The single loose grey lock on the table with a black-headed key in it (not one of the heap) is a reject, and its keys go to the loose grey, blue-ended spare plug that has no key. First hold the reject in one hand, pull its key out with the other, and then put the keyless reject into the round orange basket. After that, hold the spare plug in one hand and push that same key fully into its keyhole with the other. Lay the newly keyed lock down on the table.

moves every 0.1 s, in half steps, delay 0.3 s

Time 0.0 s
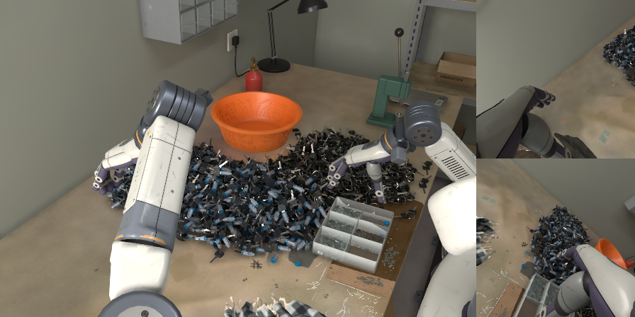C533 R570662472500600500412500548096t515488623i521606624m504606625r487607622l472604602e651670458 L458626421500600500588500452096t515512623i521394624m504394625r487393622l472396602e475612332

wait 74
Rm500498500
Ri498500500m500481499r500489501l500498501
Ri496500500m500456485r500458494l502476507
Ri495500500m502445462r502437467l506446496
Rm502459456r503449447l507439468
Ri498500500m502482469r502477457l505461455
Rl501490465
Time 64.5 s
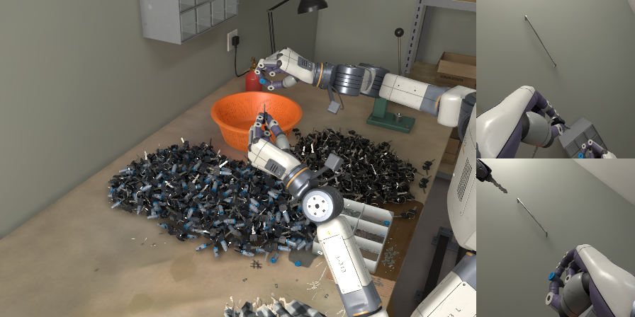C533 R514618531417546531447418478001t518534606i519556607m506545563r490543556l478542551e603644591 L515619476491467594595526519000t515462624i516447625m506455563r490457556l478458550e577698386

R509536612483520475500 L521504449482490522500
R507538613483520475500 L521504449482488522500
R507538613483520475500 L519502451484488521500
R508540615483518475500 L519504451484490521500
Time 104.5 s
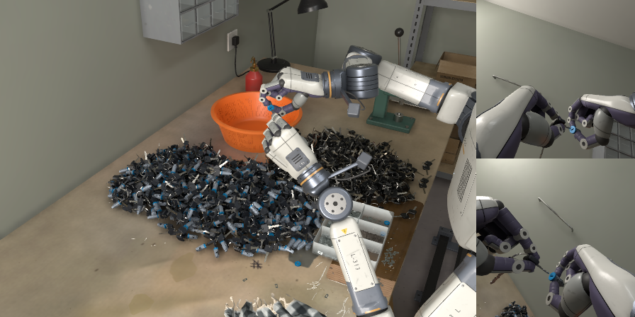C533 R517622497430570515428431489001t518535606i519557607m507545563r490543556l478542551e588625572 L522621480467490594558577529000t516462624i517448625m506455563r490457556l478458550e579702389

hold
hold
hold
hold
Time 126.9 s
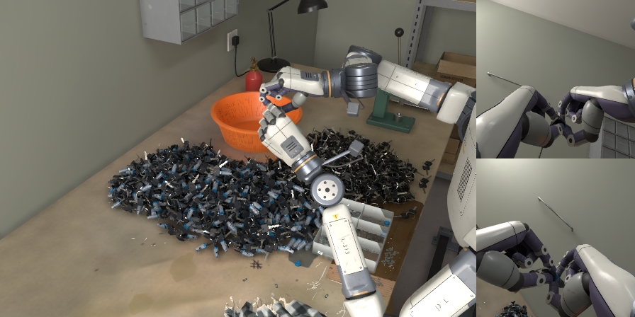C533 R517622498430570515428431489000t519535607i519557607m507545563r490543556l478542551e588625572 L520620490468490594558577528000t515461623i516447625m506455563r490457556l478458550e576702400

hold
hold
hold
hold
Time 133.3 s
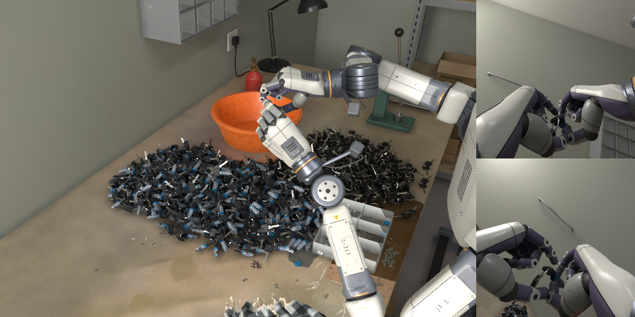C533 R517622497430570515428431489000t519536606i519557607m507545563r490543556l478542551e588625572 L520620490468490594558577528024t515481624i515428625m506456574r490460566l478461559e576702399

Lt502498500
hold
hold
hold
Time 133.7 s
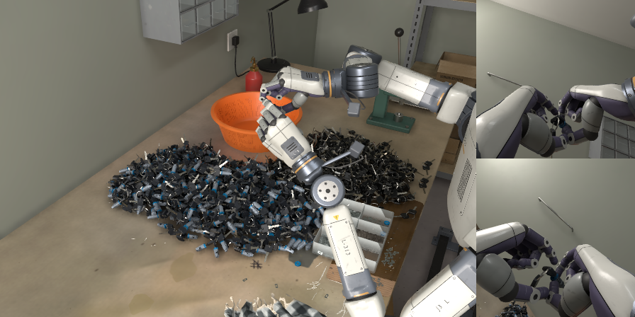C533 R517622497430570515428431489000t519536606i519557607m507545563r490543556l478542551e588625572 L520620490468490594558577528024t515480624i515428625m506456574r490460566l478461559e576702399

hold
hold
hold
hold
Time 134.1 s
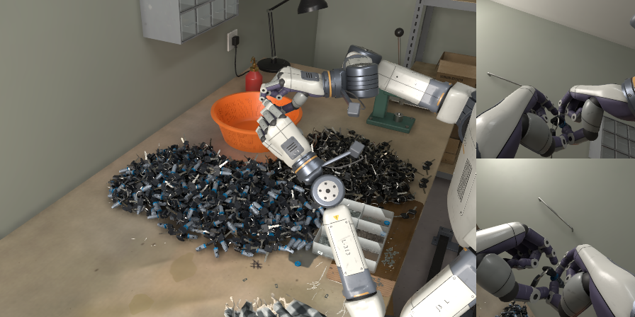C533 R517622497430570515428431489000t519536606i519557607m507545563r490543556l478542551e588625572 L520620490468490594558577528023t515480624i515428625m506456574r490460566l478461559e576702399

hold
hold
hold
hold
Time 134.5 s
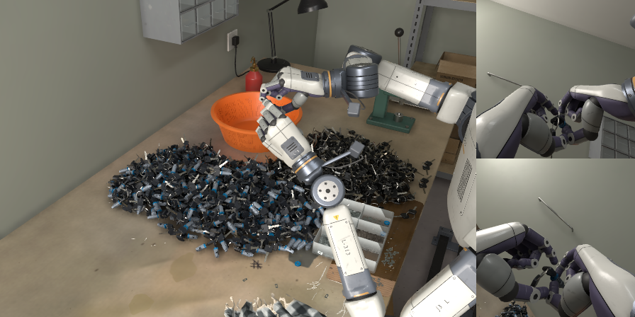C533 R517622497430570515428431489000t519536606i519557607m507545563r490543556l478542551e588625572 L520620490468490594558577528023t515480624i515428625m506456574r490460566l478461559e576702399

hold
hold
Rt501514492i503486491
hold
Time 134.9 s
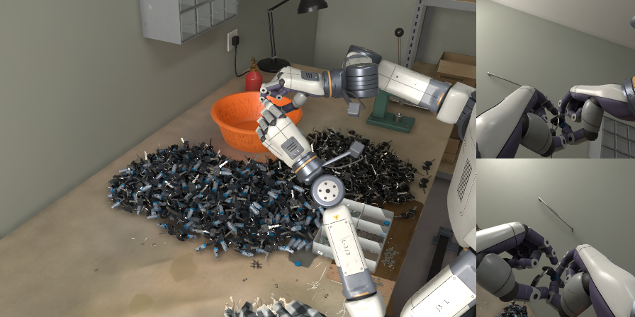C533 R517622497430570515428431489000t519536606i519557607m507545563r490543556l478542551e588625572 L520620490468490594558577528023t515480624i515428625m506456574r490460566l478461559e576702399

hold
Rt501509495i502490494
Rt500506497i501493496 Lt502499500
hold
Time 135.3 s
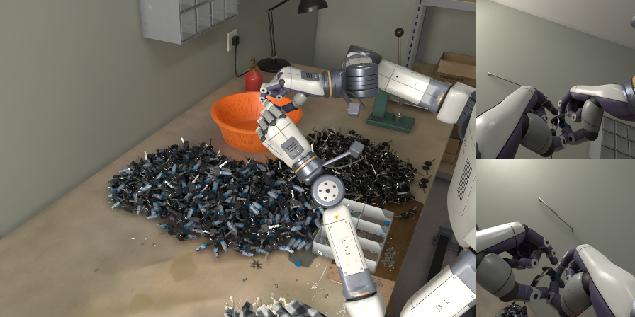C533 R517622497430570515428431489000t519536606i519557607m507545563r490543556l478542551e588625572 L520620490468490594558577528023t515480624i515428625m506456574r490460566l478461559e576702399

Rt501507497
hold
hold
hold
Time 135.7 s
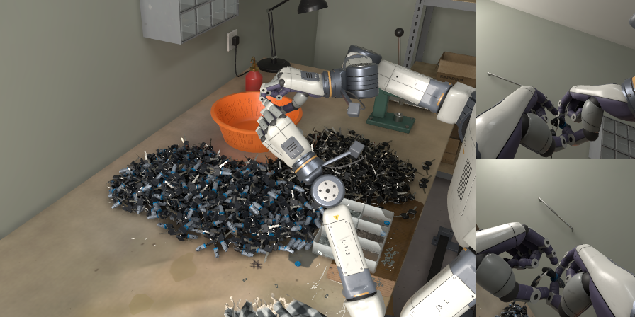C533 R517622497430570515428431489001t518535606i519557607m507545563r490543556l478542551e588625572 L520620490468490594558577528023t515480625i515428625m506456574r490460566l478461559e576702399

hold
hold
hold
Lt502498499
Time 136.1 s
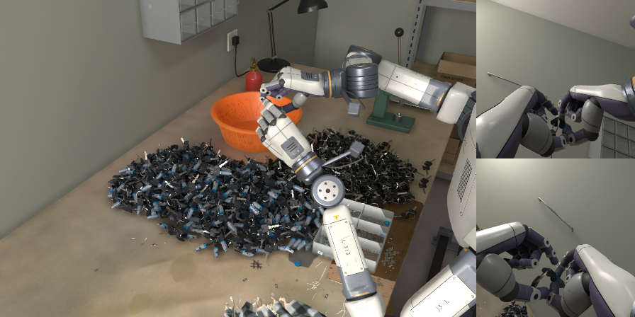C533 R517622497430570515428431489001t518535607i519557607m507545563r490543556l478542551e588625572 L520620490468490594558577528024t515480625i515428625m506456574r490460566l478461559e576702399

L501500496
L508502478
L515504452t502499500
L520506427t500499501
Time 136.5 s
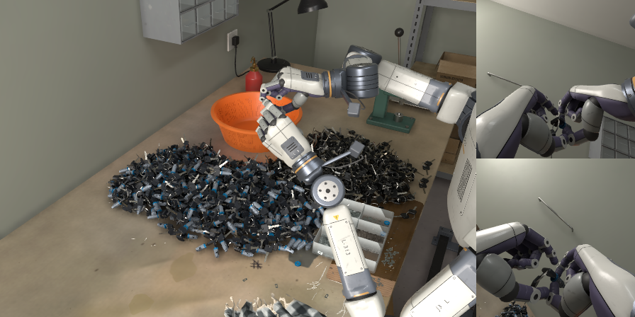C533 R517622497430570515428431489001t518535607i519557607m507545563r490543556l478542551e588625572 L520620490468490594558577528023t515480624i515428625m506456574r490460566l478461559e576702399

R502500500502500500500 L521502408t499500501
R502508502505502495500 L509494397t498500500e537476395
R503520506508504490500e502490500 L495482389e534460390
R502532510513504485500 L480472388t499500500e528446393
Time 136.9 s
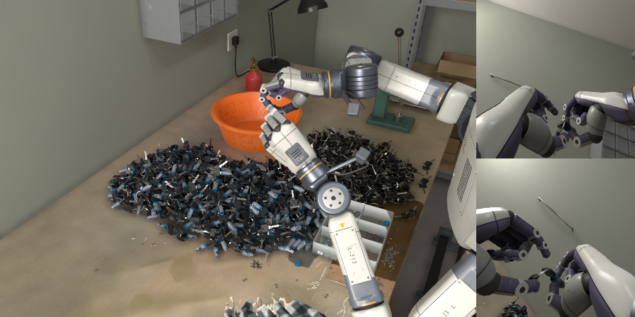C533 R517622497430570515428431489001t518534607i519557607m507545563r490543556l478542551e588625572 L523621482468490594558577528022t517479624i515428625m506456574r490460566l478461559e579702391

R504542509517506482500 L473466391e527440405
R505556505522508475500 L465462395e526436413
R503570495523510471500 L464462399e524438426
R502588477523510469500 L466466409e523444439
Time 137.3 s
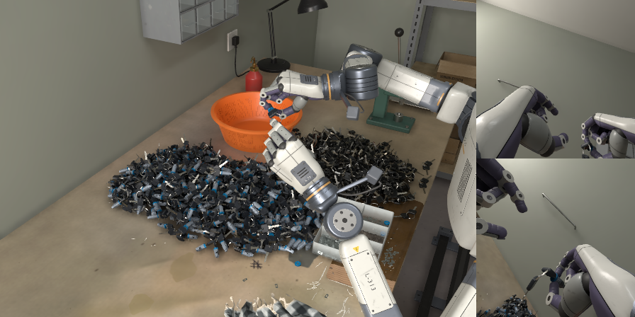C533 R518625498434573520425436487001t518534607i519557607m507545563r490543556l478542551e588624572 L523618462468490594558577528022t515479624i515428625m506456574r490460566l478461559e586696371

R499596462519510470500t501509496 L471472426e518454454
R498600447517512470500t500508496i501494497 L479480445e514464467
R495596442513512471500 L485486462e510476480
R495596434511512471500t501508496 L492492479e506488491
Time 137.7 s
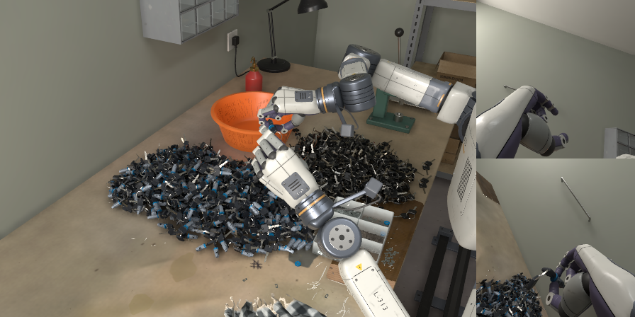C533 R519638498449579534414452483001t518534607i519557607m507545563r490543556l478542551e585624566 L516611443468490594558577528022t515479624i515428625m506456574r490460566l478461559e590684356

R495594434509512474500 Le502496498
R495594432510512476500
R493594434510510476500
R493594434508508478500
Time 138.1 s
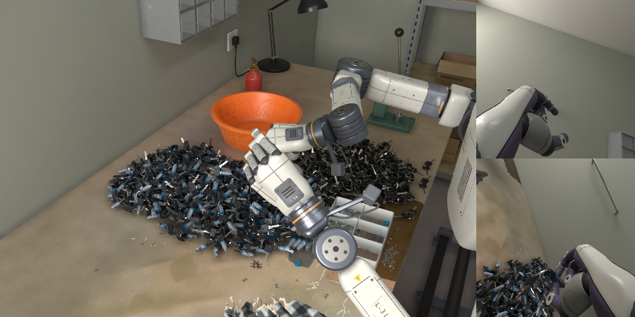C533 R519657488468584545405471487001t518535607i519557607m507545563r490543556l478542551e577628551 L513608434468490594558577528022t515479624i515428625m506456574r490460566l478461559e592678351

R494598436506508478500t501509496i502492496
R492596438505506483500t501511495i502491495
R491598443505502485500t501513494i502489494e503544418
R490600447504498489500t502514493i502488493e509550431 Le500500500
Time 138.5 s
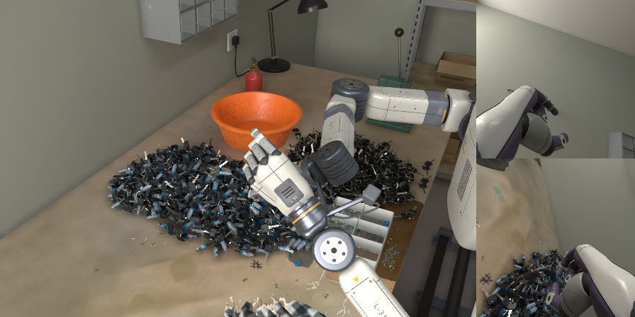C533 R518676475486584552401488492001t518535606i519557607m507545563r490543556l478542551e573636532 L513608434468490594558577528022t515479624i515428625m506456574r490460566l478461559e592678351

R489602453501494494500t502515492i502486492e511566443
R489594463497492496500t502515491e515576462
R491586475496492499500e516576477
R497564494496494501500i502486491e513558502
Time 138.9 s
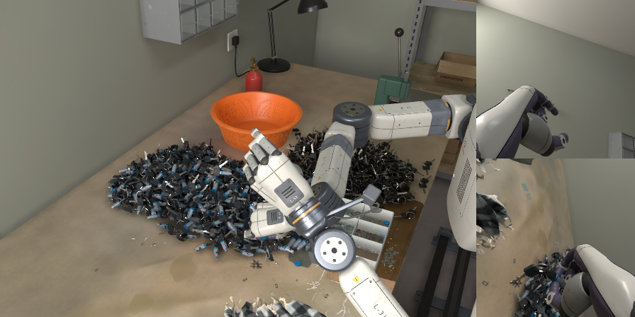C533 R517695464496583555400499495000t518535606i518557607m507545563r490543556l478542551e573646517 L513608434468490594558577528022t515479624i515428625m506456574r490460566l478461559e592678351

R504548511494496501500t502513494i501488493
R509530527490500500500t501508497i500492496
R513520534485506499500t501506497i501493497
R515514538484516499500
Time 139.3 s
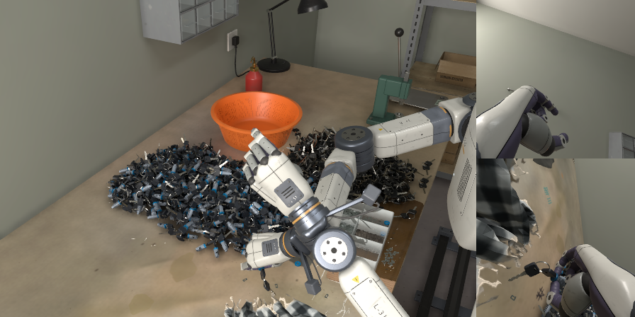C533 R515711459496584554400501490000t518536606i520557607m507545563r490543556l478542551e576659511 L513608434468490594558577528022t515479624i515428625m506456574r490460566l478461559e592678351

R515516538484526499500
R515516538484534501500
R515520538486534501500e505518526
R513522534486530501500e503510526
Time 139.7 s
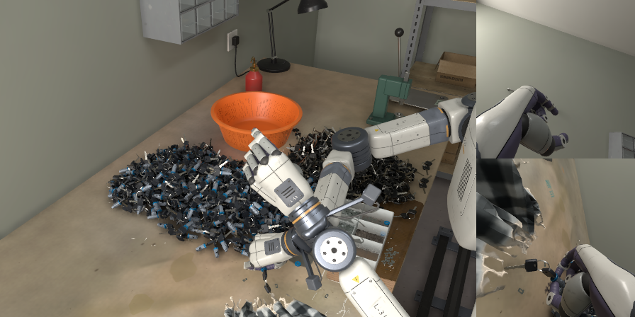C533 R518716464497588547400500494001t518535607i518557608m507545563r490543556l478542551e576664520 L513608434468490594558577528022t515479624i515428625m506456574r490460566l478461559e592678351

R512528530486526501500e503510526
R508530523484522503500
R507530517484518503500
R504524511486512503500
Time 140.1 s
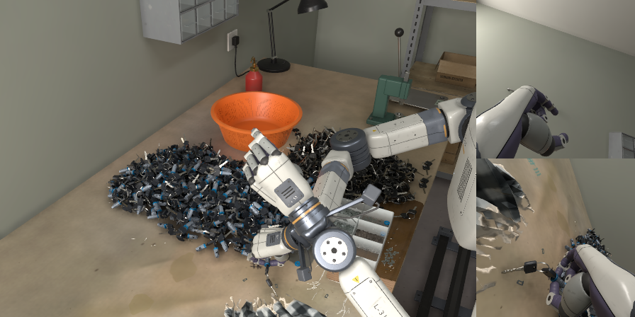C533 R521720471506593537401500515001t518535606i518557608m507545563r490543556l478542551e577667525 L513608434468490594558577528022t515479624i515428625m506456574r490460566l478461559e592678351

R503520507488506502500
R503512504
hold
hold
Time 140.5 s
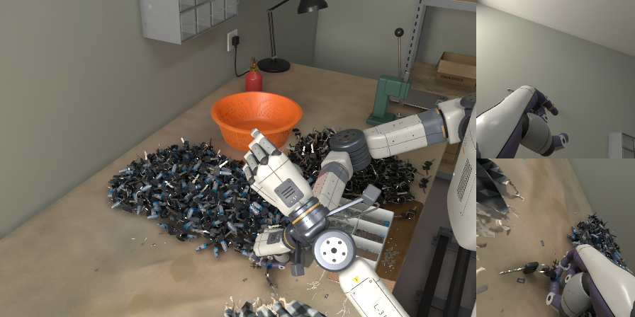C533 R522725474508596527404500527001t518535606i518557608m507545563r490543556l478542551e579671530 L513608434468490594558577528022t515479624i515428625m506456574r490460566l478461559e592678351

hold
R500500500
hold
Rt501506497i501495497
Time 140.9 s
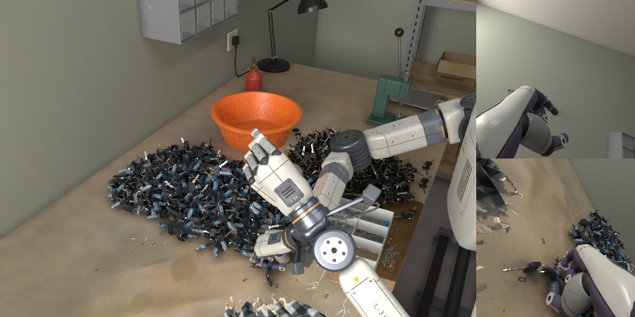C533 R523727475507597524404501528001t518535606i518557608m507545563r490543556l478542551e579672532 L513608434468490594558577528022t515479624i515428625m506456574r490460566l478461559e592678351

Rt500502499i500498499
Rt500499500i500501500
Rt500496501i500503500
Rt500495501i499505500
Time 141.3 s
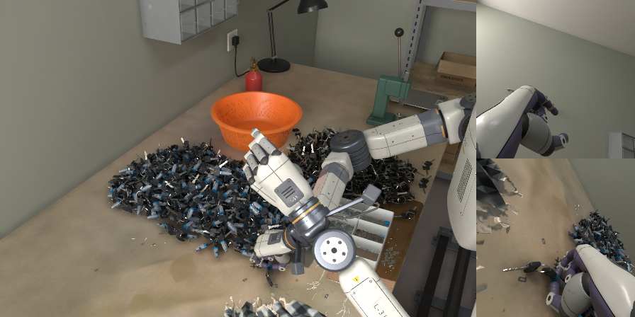C533 R523727475507597524404501528001t518535606i518557608m507545563r490543556l478542551e579672532 L513608434468490594558577528022t515479624i515428625m506456574r490460566l478461559e592678351

Rt499487499i498515499m500499505r500498503l500498504
Rt499491499i498512499m500499506r501496505l500499503
Rm500500507r500499505l501498506
Ri500501500m500500506r500500503l501500503
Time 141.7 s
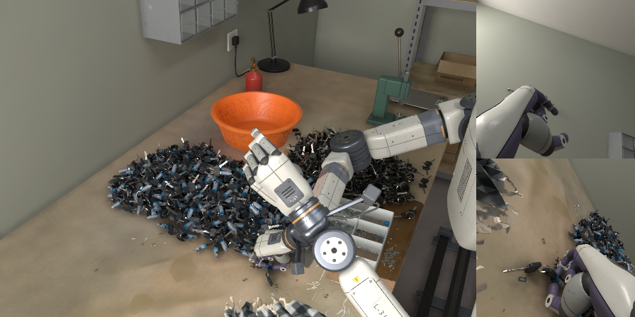C533 R523727475507597524404501528007t517531607i518560608m507545563r490543556l478542551e579672532 L513608434468490594558577528022t515479624i515428625m506456574r490460566l478461559e592678351

Rm499500505r500500502l500500503
Rr500500502l500500502
Rm500500502r500500502
Rr500500502
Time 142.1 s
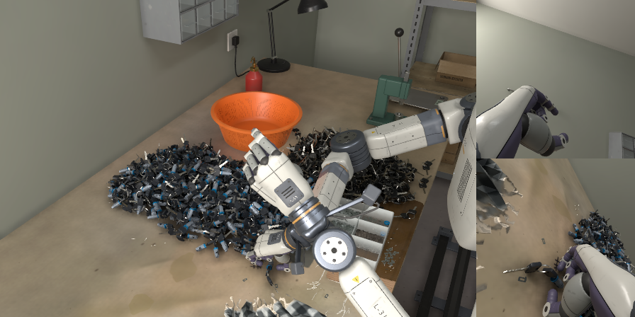C533 R523727475507597524404501528021t517522606i517572607m507544571r490541561l479540556e579672532 L513608434468490594558577528022t515479624i515428625m506456574r490460566l478461559e592678351

Rr500500502l500500501
Rr500500502
hold
Rl501499501
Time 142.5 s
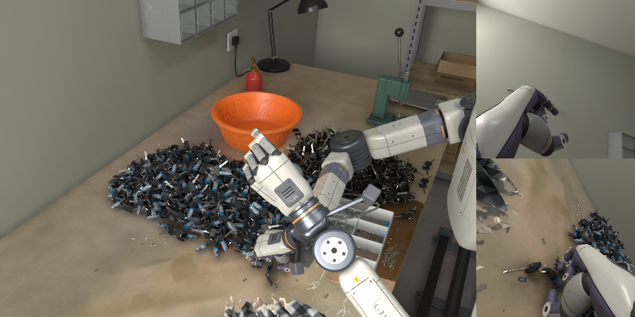C533 R523727475507597524404501528021t517522606i517571607m506544574r490541564l478540558e579672532 L513608434468490594558577528022t515479624i515428625m506456574r490460566l478461559e592678351

hold
hold
R500492500
R500482500
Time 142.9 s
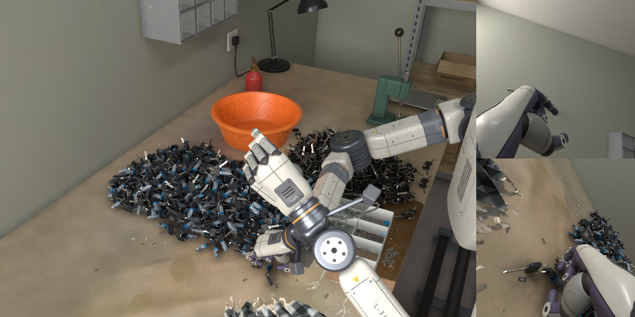C533 R523727475507597524404501528021t517522606i517571607m506544574r490541566l478539559e579672532 L513608434468490594558577528022t515479624i515428625m506456574r490460566l478461559e592678351

R500464500
R500452500
R502434500e487462507
R507424497e481442508
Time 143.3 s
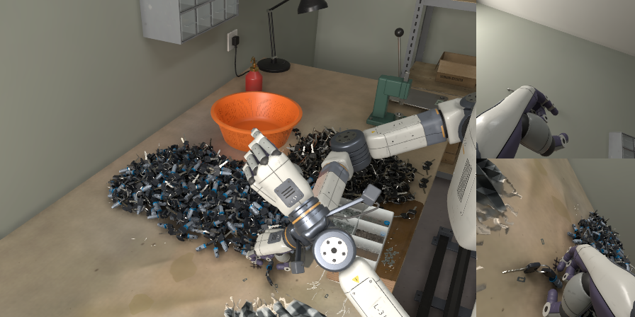C533 R523725475507597524404501528021t517522606i517571607m506544574r490541566l479539560e579672532 L513608434468490594558577528022t515479624i515428625m506456574r490460566l478461559e592678351

R511414494e479428506
R515414491500502500500e480420502
R515422491e486426501
R513434493e490434502
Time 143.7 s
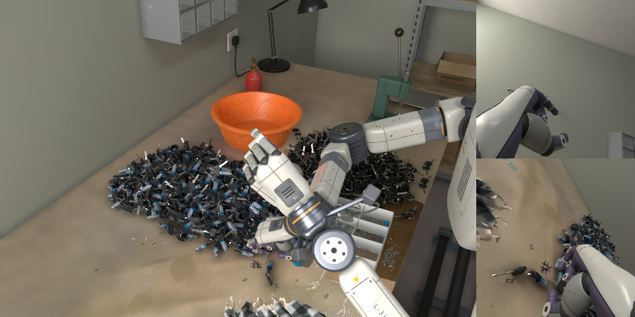C533 R523714475507597524404500528021t517522606i517571607m506544574r490541566l479539560e577665533 L513608434468490594558577528022t515479624i515428625m506456574r490460566l478461559e592678351

R511452494e494452501
R507466497
R504482497
R502492498
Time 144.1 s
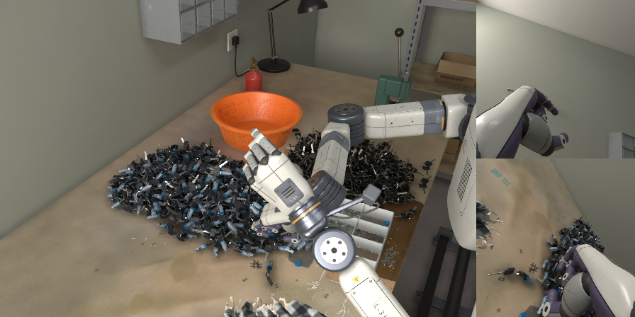C533 R526699473507597524404500528021t517522606i517571607m506544574r490541566l479539560e574651534 L513608434468490594558577528022t515479624i515428625m506456574r490460566l478461559e592678351

hold
R500500500
hold
hold
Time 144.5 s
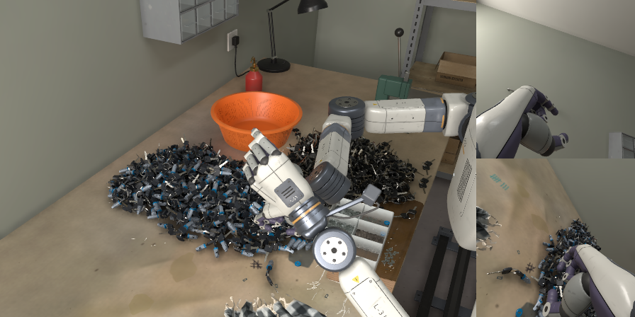C533 R527694472507597524404500528021t517522606i517571607m506544574r490541566l479539560e573647533 L513608434468490594558577528022t515479624i515428625m506456574r490460566l478461559e592678351

hold
hold
hold
hold
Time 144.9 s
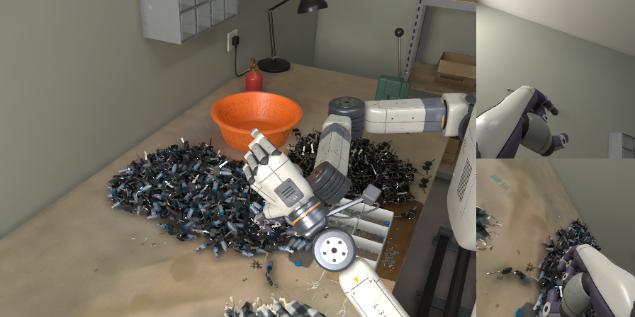C533 R527694472507597524404500528021t517522606i517571607m506544574r490541566l479539560e573647533 L513608434468490594558577528022t515479624i515428625m506456574r490460566l478461559e592678351

hold
hold
hold
hold
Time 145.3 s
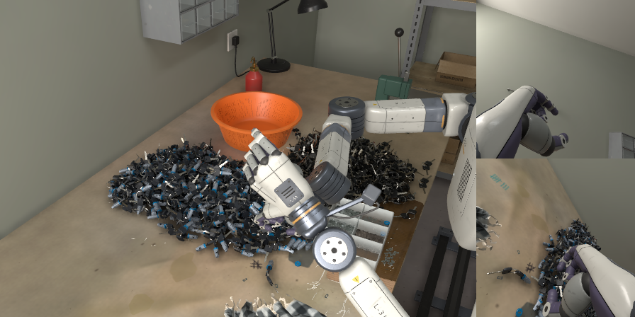C533 R527694472507597524404500528021t517522606i517571607m506544574r490541566l479539560e573647533 L513608434468490594558577528022t515479624i515428625m506456574r490460566l478461559e592678351

hold
hold
hold
hold
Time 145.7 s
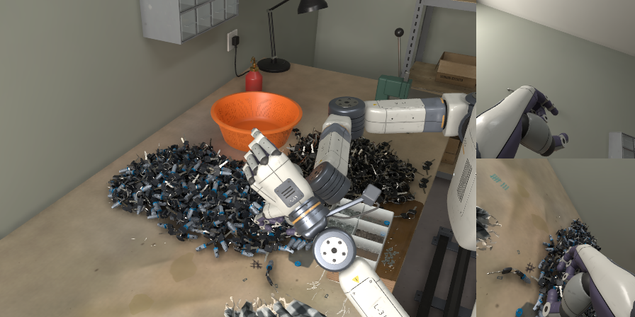C533 R527694472507597524404500529021t517522606i517571607m506544574r490541566l479539560e573647533 L513608434468490594558577528022t515479624i515428625m506456574r490460566l478461559e592678351

hold
hold
hold
hold
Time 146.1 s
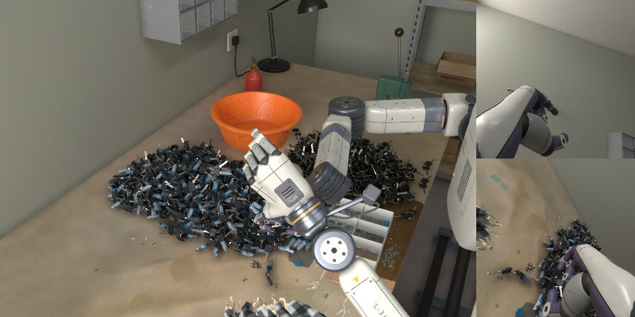C533 R527694472507597524404500529021t517522606i517571607m506544574r490541566l479539560e573647533 L513608434468490594558577528022t515479624i515428625m506456574r490460566l478461559e592678351

hold
hold
hold
hold
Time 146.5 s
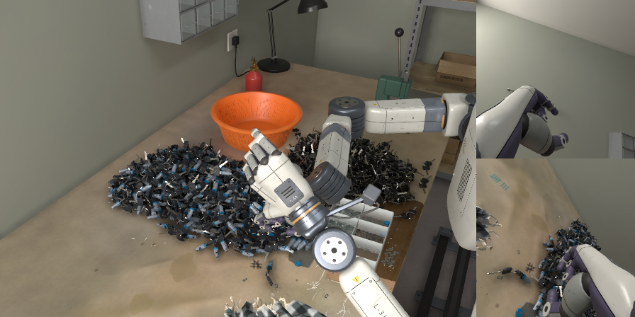C533 R527694472507597524404500529021t517522606i517571607m506544574r490541566l479539560e573647533 L513608434468490594558577528022t515479624i515428625m506456574r490460566l478461559e592678351

hold
hold
hold
hold
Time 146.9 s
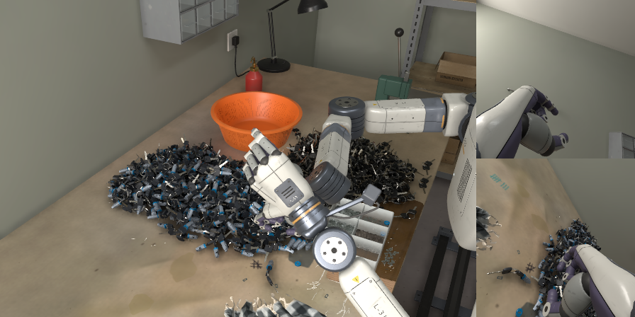C533 R527694472507597524404500529021t517522606i517571607m506544574r490541566l479539560e573647533 L513608434468490594558577528022t515479624i515428625m506456574r490460566l478461559e592678351

hold
hold
hold
hold
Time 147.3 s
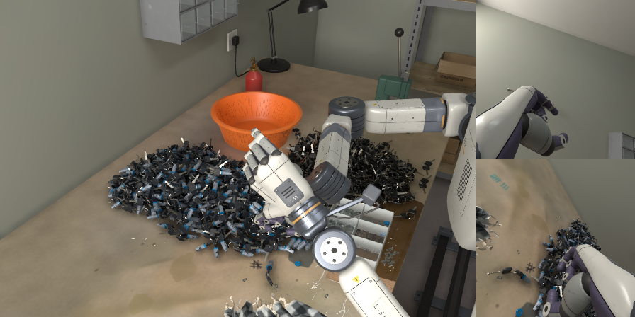C533 R527694472507597524404500529021t517522606i517571607m506544574r490541566l479539560e573647533 L513608434468490594558577528022t515479624i515428625m506456574r490460566l478461559e592678351

hold
hold
hold
hold
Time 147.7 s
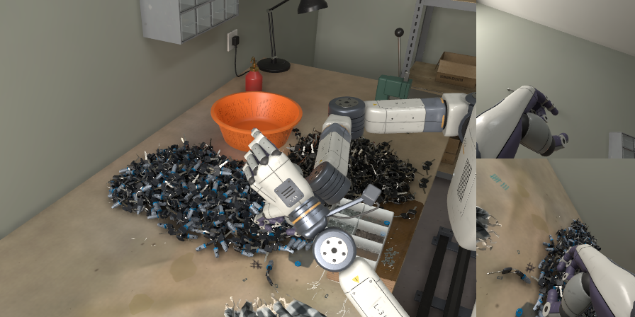C533 R527694472507597524404500529021t517522606i517571607m506544574r490541566l479539560e573647533 L513608434468490594558577528022t515479624i515428625m506456574r490460566l478461559e592678351

hold
hold
hold
hold
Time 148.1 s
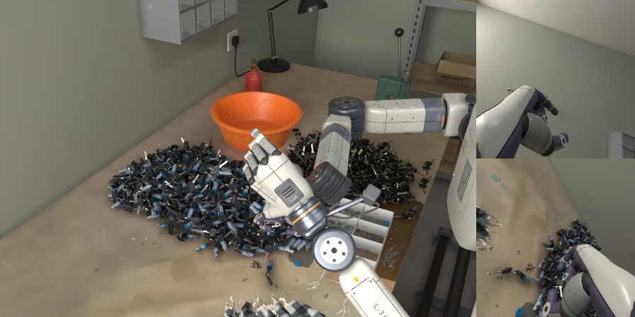C533 R527694472507597524404500529021t517522606i517571607m506544574r490541566l479539560e573647533 L513608434468490594558577528022t515479624i515428625m506456574r490460566l478461559e592678351

hold
hold
hold
hold
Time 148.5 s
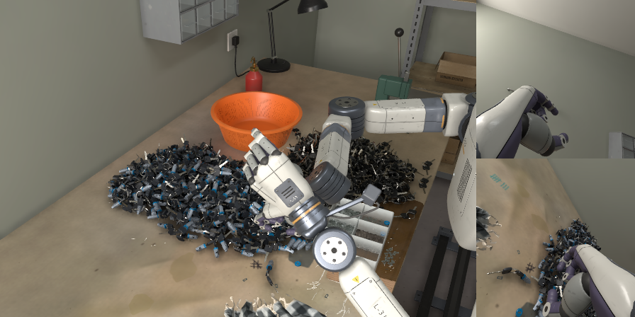C533 R527694472507597524404500529021t517522606i517571607m506544574r490541566l479539560e573647533 L513608434468490594558577528022t515479624i515428625m506456574r490460566l478461559e592678351

hold
hold
hold
hold
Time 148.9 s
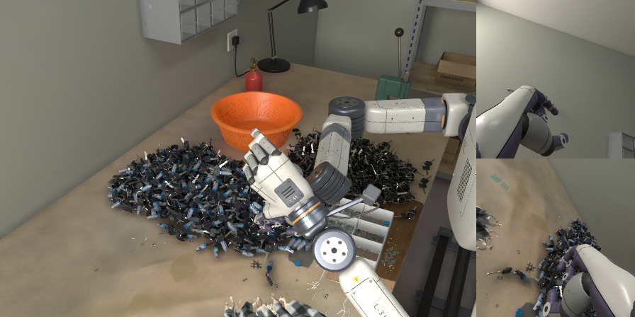C533 R527694472507597524404500529021t517522606i517571607m506544574r490541566l479539560e573647533 L513608434468490594558577528022t515479624i515428625m506456574r490460566l478461559e592678351

hold
hold
hold
hold
